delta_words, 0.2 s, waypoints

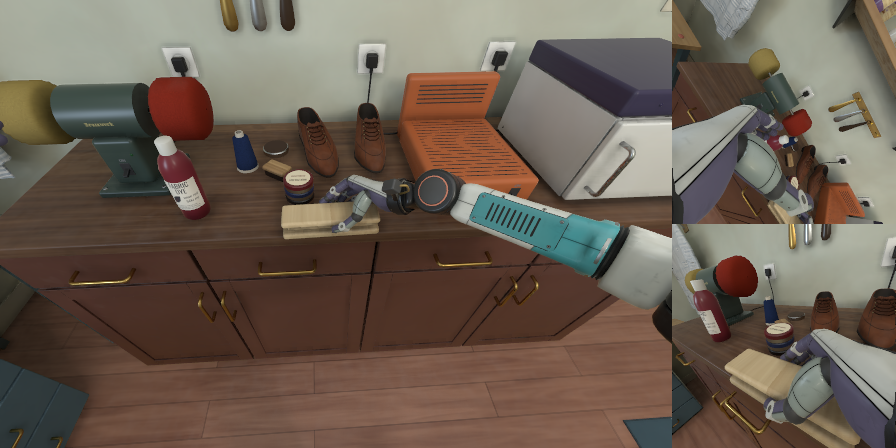R -8 412 417, -71 68 -17, -32 -10 94, 55, tips 15 13 122, 21 85 123, 4 80 122, -12 81 120, -28 82 106. L -357 120 266, 75 12 65, 63 -43 -64, 93, tips 15 10 122, 21 -103 119, 4 -105 123, -13 -106 119, -28 -101 98. Camera 448, 0 73 69, 100 0 0

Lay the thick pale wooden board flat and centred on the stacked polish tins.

R left 1 up 4 tipaway 0 close 15t502527493i499478498m500492499r500496500l500496500 L right 0
